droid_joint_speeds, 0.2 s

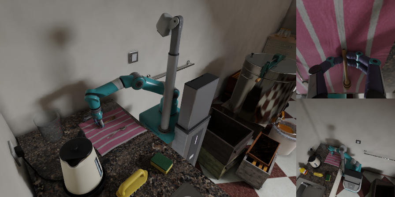R joints -75 54 52 -29 93 48, 192 486 1, 0 -7 -100, 100 0 0, 7, tips 0 -13 109, 10 8 109, -10 10 109. Torso joints 519. Camera -572 801 744, 61 -57 -56, -66 -75 4

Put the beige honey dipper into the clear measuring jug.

[0.00, 0.00, 0.00, 0.00, 0.00, 0.00, 0.98, 0.000, -0.005, -0.004, 0.000, 0.008, 0.001, 0.000, -0.014, 0.000, 0.000]
